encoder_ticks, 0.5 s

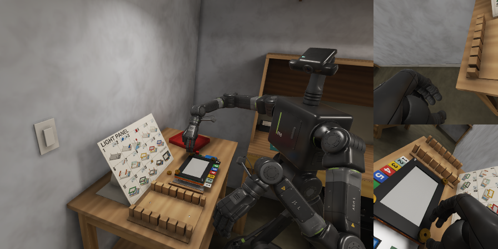R joints 70 66 -77 104 98 -51 -29, 448 -247 83, 1 1 -100, 50 87 1, 26, tips 12 26 124, 25 68 125, 6 66 125, -10 42 57, -22 41 52. L joints 23 40 -6 125 29 -104 36, 432 320 124, 0 0 -100, -97 -24 0, 18, tips 15 -30 125, 21 -63 125, 4 -64 126, -13 -64 121, -27 -65 109. Torso joints 358. Base. Camera 651 786 656, -15 -92 -37, -99 14 6
2842,2798,1166,3230,3160,1463,1713,26,12,26,124,25,68,125,6,66,125,-10,42,57,-22,41,52,2310,2501,1978,3468,2383,865,2453,18,15,-30,125,21,-63,125,4,-64,126,-13,-64,121,-27,-65,109,358,0,0,2048

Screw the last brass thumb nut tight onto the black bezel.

2891,2608,1116,3125,2913,1485,2108,38,15,20,125,24,73,125,6,73,125,-10,41,63,-20,39,58,2309,2501,1979,3468,2383,867,2453,18,15,-31,125,21,-63,125,4,-63,126,-13,-64,121,-27,-65,109,359,0,0,2048
